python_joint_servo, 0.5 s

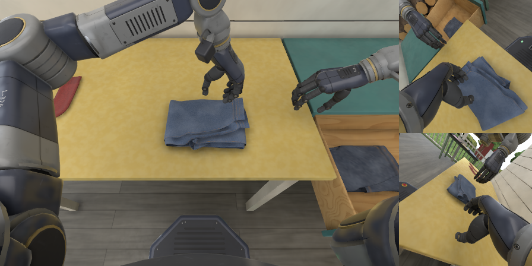R joints 69 76 -72 72 121 -98 -80, 448 -322 901, 0 22 -98, 2 98 22, 64, tips 15 7 124, 21 86 125, 4 86 125, -13 87 122, -28 89 109. L joints 9 98 -80 75 103 -85 -28, 451 -47 948, 5 32 -95, 9 94 32, 43, tips 14 -18 125, 21 -76 125, 4 -76 125, -13 -76 122, -27 -78 109. Torso joints 466. Base. Head 0 58. Camera 103 -1 1312, 53 0 -85, 0 -100 0
right.servo_j([1.209, 1.332, -1.255, 1.259, 2.114, -1.714, -1.404])
right.gripper.move(0.064)
right.move_thumb(0.015, 0.007, 0.124)
right.move_index(0.021, 0.086, 0.125)
right.move_middle(0.004, 0.086, 0.125)
right.move_ring(-0.013, 0.087, 0.122)
right.move_little(-0.028, 0.089, 0.109)
left.servo_j([0.153, 1.709, -1.399, 1.316, 1.797, -1.479, -0.485])
left.gripper.move(0.043)
left.move_thumb(0.014, -0.018, 0.125)
left.move_index(0.021, -0.076, 0.125)
left.move_middle(0.004, -0.076, 0.125)
left.move_ring(-0.013, -0.076, 0.122)
left.move_little(-0.027, -0.078, 0.109)
torso.move(0.466)
base.move(0.000, 0.000, 0.000)
head.move(0.000, 1.012)

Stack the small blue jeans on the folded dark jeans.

right.servo_j([1.186, 1.295, -1.261, 1.342, 2.114, -1.650, -1.347])
right.gripper.move(0.066)
right.move_thumb(0.015, 0.006, 0.124)
right.move_index(0.021, 0.087, 0.125)
right.move_middle(0.004, 0.087, 0.125)
right.move_ring(-0.013, 0.088, 0.122)
left.servo_j([0.551, 1.570, -1.285, 1.533, 1.876, -1.398, -0.600])
left.gripper.move(0.054)
left.move_thumb(0.015, -0.013, 0.125)
left.move_index(0.021, -0.081, 0.125)
left.move_middle(0.004, -0.081, 0.125)
left.move_ring(-0.013, -0.081, 0.122)
left.move_little(-0.027, -0.083, 0.109)
torso.move(0.465)
head.move(-0.002, 1.011)
